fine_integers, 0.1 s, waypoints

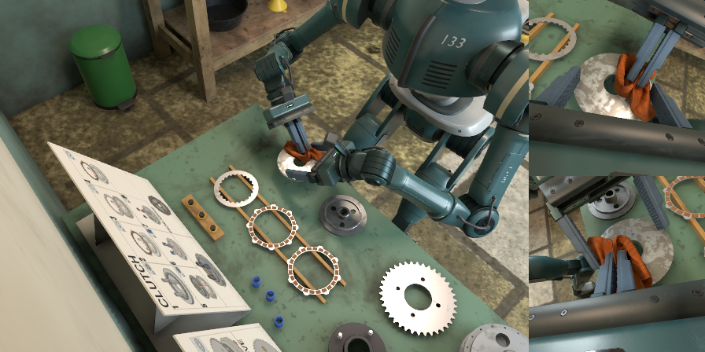R 376 -80 65, 13 78 -61, 99 -17 0, 4. L 398 -53 61, 18 -82 -54, -98 -21 0, 96. Base. Camera 886 377 889, -38 -45 -81, -77 64 0
37588,-7963,6473,-18413,-15457,-8984,386,39842,-5302,6149,18065,-14669,9924,9601,0,0,0

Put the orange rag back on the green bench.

39218,-9814,5596,-18593,-15509,-8672,604,39916,-5269,5209,18235,-14860,9818,9600,41,26,-9
